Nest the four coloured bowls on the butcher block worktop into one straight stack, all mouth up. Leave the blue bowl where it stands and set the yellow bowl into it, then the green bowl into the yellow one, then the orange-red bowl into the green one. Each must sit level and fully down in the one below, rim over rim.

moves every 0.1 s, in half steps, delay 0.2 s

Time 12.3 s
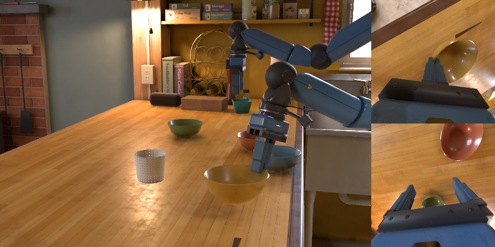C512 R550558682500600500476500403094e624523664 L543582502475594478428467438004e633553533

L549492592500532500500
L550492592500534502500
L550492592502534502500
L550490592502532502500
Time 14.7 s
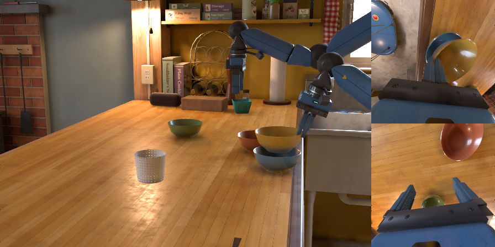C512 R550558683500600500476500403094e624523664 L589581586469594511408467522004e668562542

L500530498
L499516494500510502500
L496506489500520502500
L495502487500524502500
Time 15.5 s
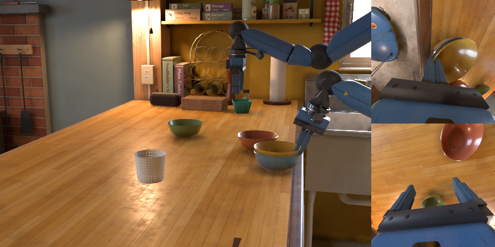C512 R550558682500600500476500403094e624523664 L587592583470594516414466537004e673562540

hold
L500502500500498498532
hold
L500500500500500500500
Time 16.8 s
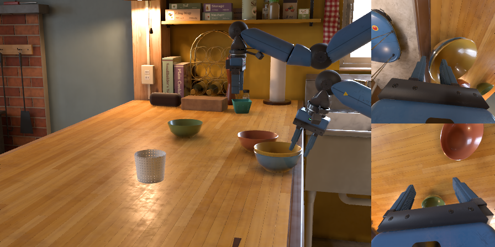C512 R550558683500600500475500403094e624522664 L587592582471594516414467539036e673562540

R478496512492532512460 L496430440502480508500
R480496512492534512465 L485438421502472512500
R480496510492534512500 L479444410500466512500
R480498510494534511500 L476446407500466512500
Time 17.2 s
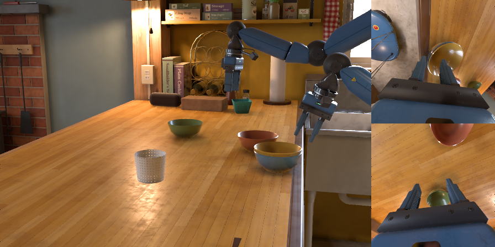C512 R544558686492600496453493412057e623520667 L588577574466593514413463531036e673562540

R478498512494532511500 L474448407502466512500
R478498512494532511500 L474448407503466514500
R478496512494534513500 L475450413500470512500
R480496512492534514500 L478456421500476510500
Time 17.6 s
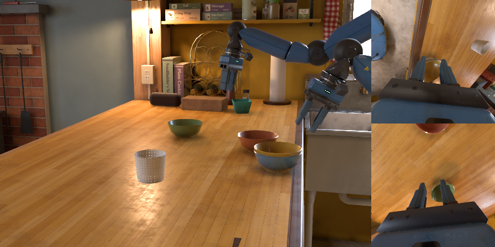C512 R539557689482598494434484427036e623520669 L583565554455589506411455508036e672562541

R480498512492532512500 L484466440499486506500
R480498512494532511500 L490478461498494502500
R478496514494534511500 L494488481
R478498514492534512500 L498496492
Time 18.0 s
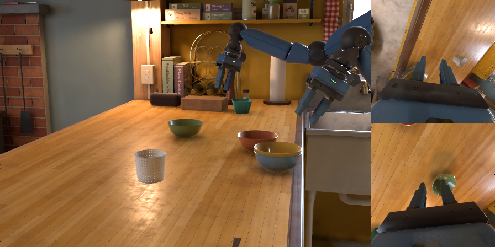C512 R535557691473596495421475445036e624521670 L579557539448586499415448493036e666562541

R480496514492534512500
R482498514494534511500
R480496514494532511500
R480496512494532511500
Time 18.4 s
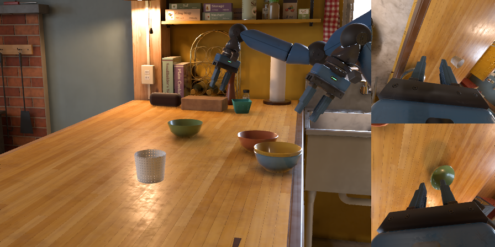C512 R529556694463593499411464471036e625521670 L578555535448585498415448492036e664562541

R478496514494534511500
R480500514494534511500
R478502514494532513500
R478506514494530511500
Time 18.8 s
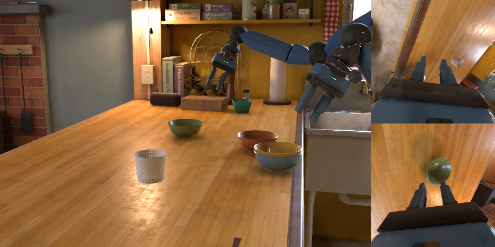C512 R525556697456590504410457493036e625522670 L578555535448585498415448492036e664562541

R480514512496524509500
R481520508497516507500
R488514502498508502500
R496502501
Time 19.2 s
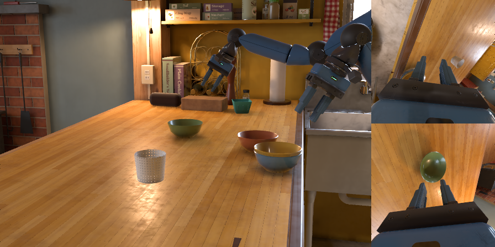C512 R520557701450586512416449518036e624521669 L578555535448585498415448492036e664562541

hold
R502500500
hold
hold
R500502500 L500502500
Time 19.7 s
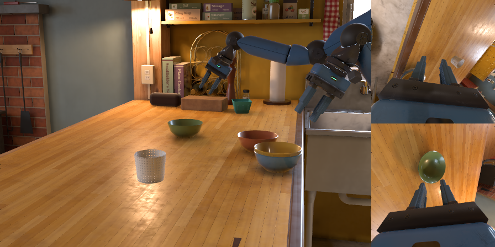C512 R519559701450586513417448521036e623520669 L578555535448585498415448492036e664562541

R500514500e500516500 L500514500e498514500
R500528500e500532500 L500528500e498532500
R500542500e502542500 L500542500e500542500
R500550500e502544500 L500550500e508542500
R500550500e502544500 L500550500e508542500
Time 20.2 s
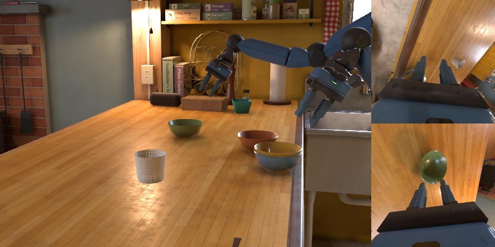C512 R519563701450586513417448521036e623524669 L578558535448585498415448492036e664565541

R500544500e502542500 L500544500e504542499
R500538500e500542500 L502540500e500542500
R502540500e502544500 L502542500e500542500
R500540500e500544500 L500542500e500542500
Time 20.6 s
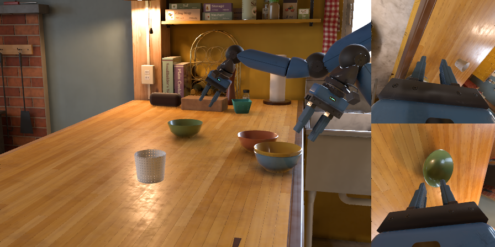C512 R518574701450586513417448521036e624533669 L578569535448585498415448492036e666574541

R500542500e500542500 L500540500e498542500
R500538500e500542500 L500538500e496542499
R500528500e500542500 L500528500e487542498
R500512500e500524500 L500514500e489526498
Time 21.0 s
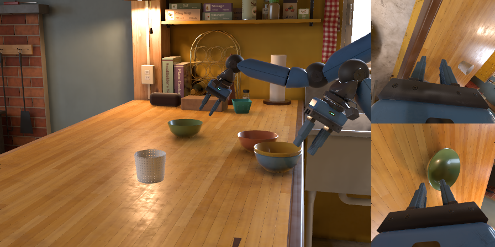C512 R519583701450586513417448521036e624542669 L578578535448585498415448492036e666584541

hold
hold
R502502500
L502500500
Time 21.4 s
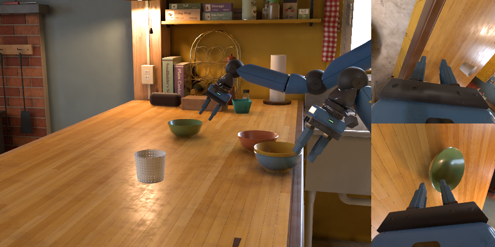C512 R518587701450586513417448521036e623548669 L578582535448585498415448492036e664589541

hold
R496508501
R490518502
R487526505
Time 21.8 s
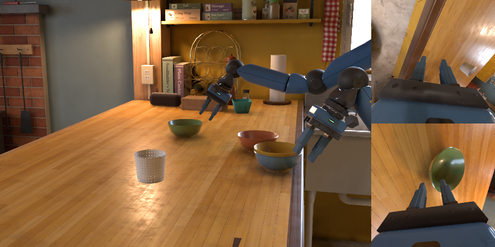C512 R519587701450586513417448521036e623548669 L578582535448585498415448492036e664589541

R483534505500500500464
R483532505
R486524503
R492512502
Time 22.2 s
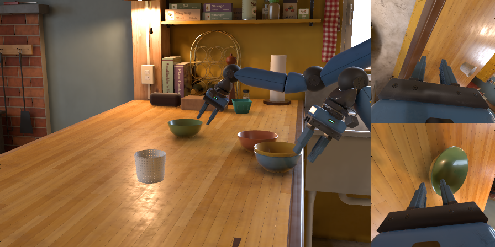C512 R516593702450586513417448521036e621544670 L578582535448585498415448492036e664589541

hold
hold
R500498500
hold
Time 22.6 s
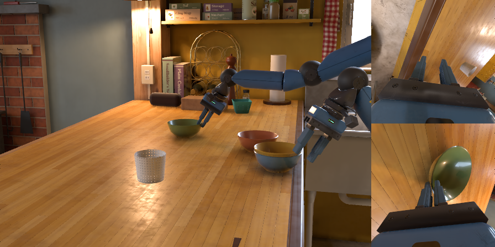C512 R514596703450586513417448521011e619539671 L578582535448585498415448492036e664589541

hold
hold
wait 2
R500494500
hold
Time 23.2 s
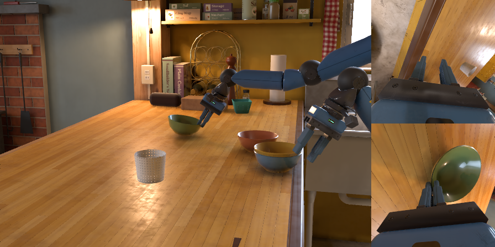C512 R514596703451586512417449521008e619539671 L578582535448585498415448492036e664589541

hold
R502498500
R502492500e504502499 L502494500e500494500
R500478500e504488499 L502480500e500480500
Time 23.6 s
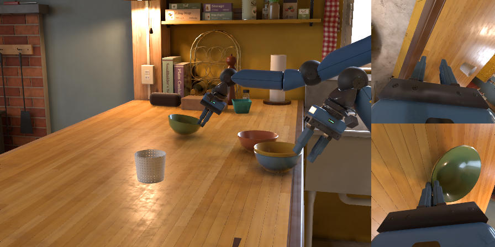C512 R514596703451586512417449521008e619539671 L578582535448585498415448492036e664589541

R500462500e502472500 L502464500e498466500
R502448500e504466499 L502452500e494460499
R502446500500500502500e504466499 L502450500e492458500
R500452500e502466500 L502456500e496458499
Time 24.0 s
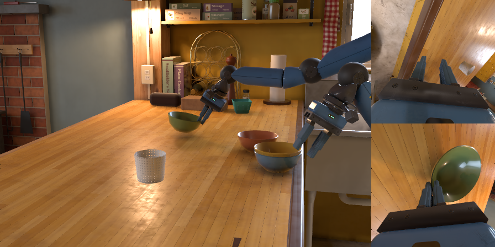C512 R514592703450586513417449521008e619536671 L578578535448585498415448492036e664585541

R500458500e502464500 L500460500e498460500
R500460500e502464500 L500462500e502460500
R500458500e502464500 L500460500e502460500
R500464500e502462500 L502466500e506460501
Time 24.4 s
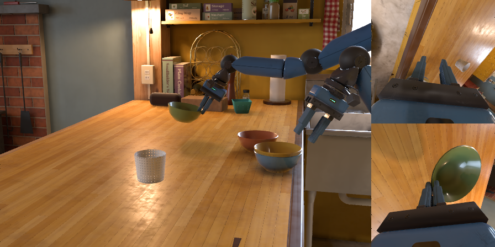C512 R514581703450586513417449521008e619527671 L578568535448585498415448492036e662576541

R500476498501500504500e502468500 L502480500e513468502
Le510484500
R502498500
hold
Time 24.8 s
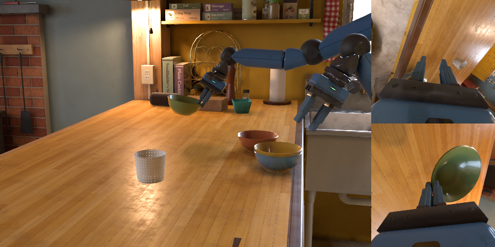C512 R513574703450586513417448521008e619519671 L578561535448585498415448492036e664568541

hold
hold
R511496484 L502498498
R524494465500498500500
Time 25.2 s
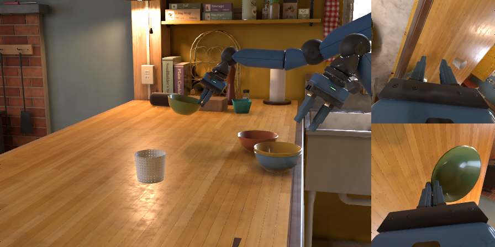C512 R514575703449585513417448521008e620519671 L578561535448585498415448492036e664568541

R542494443502494500500
R555492426502490500500
R562496412501484496500
R564494410501480494500 L502498500
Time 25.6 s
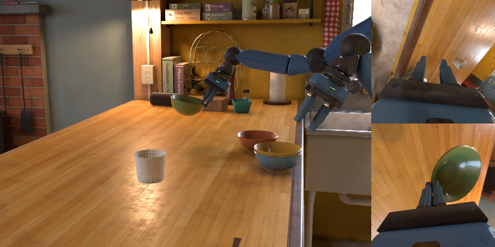C512 R517574698450586512417448520008e625529667 L578561535448585498415448492036e664568541

R566496408501480494500
R568498407501478494500
R566496408499478494500
R566496408499478496500
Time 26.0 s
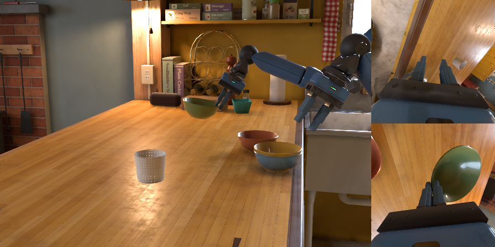C512 R530573679452587507413451509008e636544658 L578561535448585498415448492036e664568541

R568496407501478496500
R568496407501478494500
R566494408501478494500
R566496408501478494500
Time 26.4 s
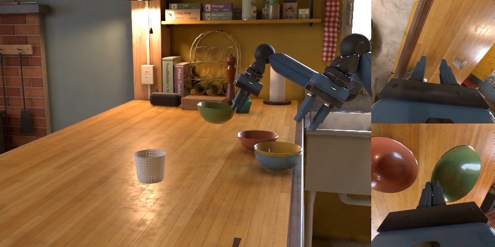C512 R547573656455589499411455493008e646553650 L578561535448585498415448492036e664568541

R568496407501478494500
R568496407501478494500
R568496407499478494500
R568496407499478494500
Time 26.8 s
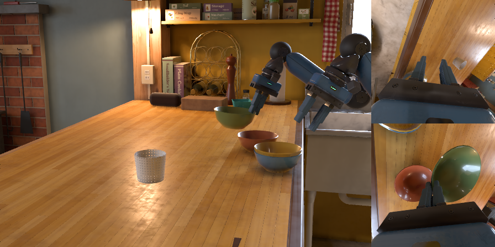C512 R561572636461592493411460477008e654557644 L578561535448585498415448492036e664568541

R568496407501478494500
R566496408501480496500
R562496412499484496500
R556498422499488496500
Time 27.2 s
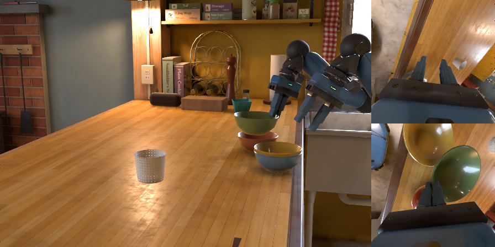C512 R576571616467593488414465463008e660560638 L578561535448585498415448492036e664568541

R540508445
R523516471498498500500
R508512488
R502504498
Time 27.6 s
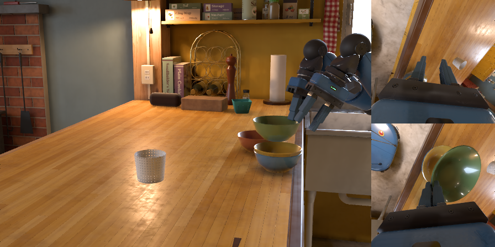C512 R587572600470594486417467455008e665562633 L578561535448585498415448492036e664568541

hold
hold
hold
hold
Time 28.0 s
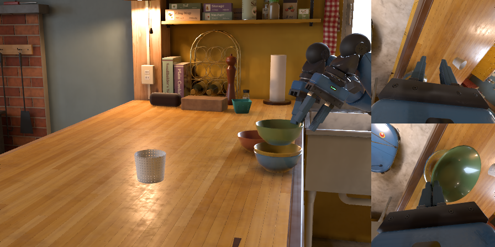C512 R588574599471594485417467455008e667562634 L578561535448585498415448492036e664568541

hold
R500498500
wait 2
R500516500
R500536502
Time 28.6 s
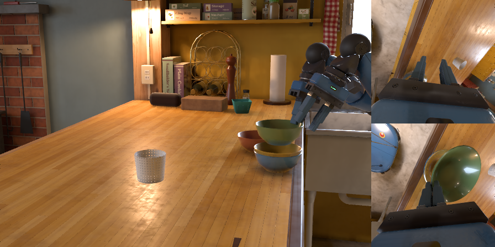C512 R588574599471594485417467455008e667562634 L578561535448585498415448492036e664568541

R500550502
R500554502
R502546502
R500530502498496502500
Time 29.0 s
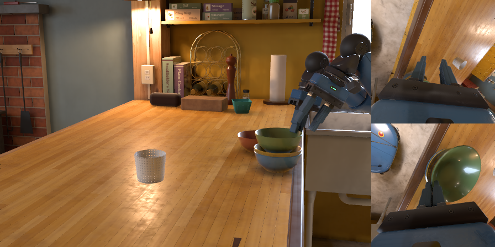C512 R588582599471594485417467455008e670563635 L578561535448585498415448492036e664568541

R497516507498486500500
R494508511500476500500
R496502509500482500500
hold
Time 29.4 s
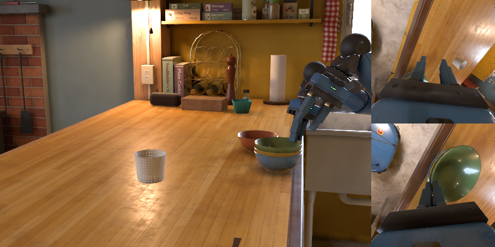C512 R587589600472594482420467450008e673564637 L578561535448585498415448492036e664568541

hold
hold
R502500500500500500528
hold
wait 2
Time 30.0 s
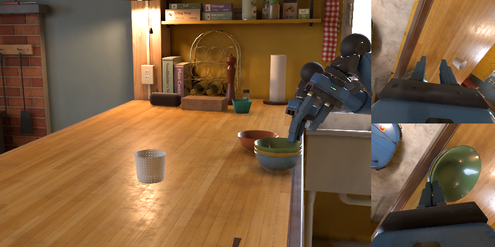C512 R587589601473594481423467446008e672564637 L578561535448585498415448492036e664568541

hold
hold
hold
hold
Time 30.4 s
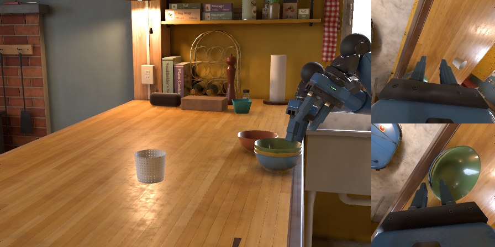C512 R587589601473594481423467446032e672564637 L578561535448585498415448492036e664568541

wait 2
R505482505
R511462512
R512448532500502500500
R511446559500504500500
